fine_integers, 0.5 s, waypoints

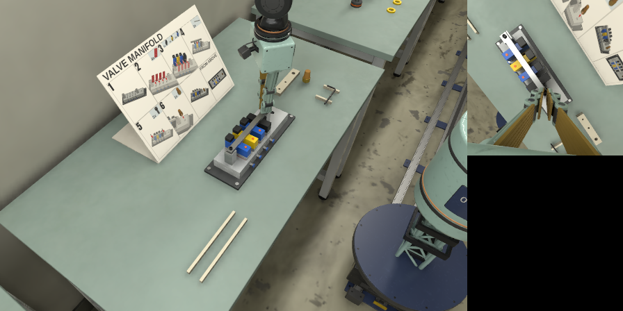R 263 -640 996, 0 0 -100, -67 -74 0, 8. Camera 969 -280 1733, -52 -35 -78, -56 83 0
26289,-64040,99601,-29289,11324,-30,837

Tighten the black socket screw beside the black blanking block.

26183,-64051,99543,-27506,15158,-77,2337
